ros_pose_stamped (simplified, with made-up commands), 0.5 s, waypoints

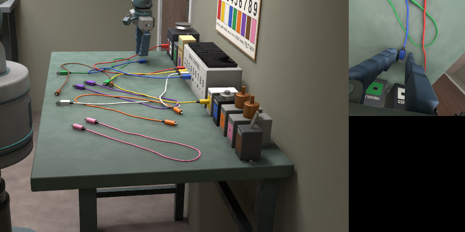R 633 190 46, 0 12 -99, 5 99 12, 25. Base. Camera -79 -1578 520, 41 84 -36, 90 -43 4
pose: {position: {x: 0.6330, y: 0.1895, z: 0.0455}, orientation: {x: 0.026, y: 0.998, z: 0.062, w: 0.000}}
gripper: {position: 0.0247}
base: {forward: 0.0000, left: 0.0000, turn_left: 0.000}

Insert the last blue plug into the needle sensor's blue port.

pose: {position: {x: 0.6314, y: 0.1937, z: 0.0112}, orientation: {x: 0.024, y: 0.998, z: 0.062, w: 0.000}}
base: {forward: 0.0000, left: -0.0001, turn_left: 0.000}
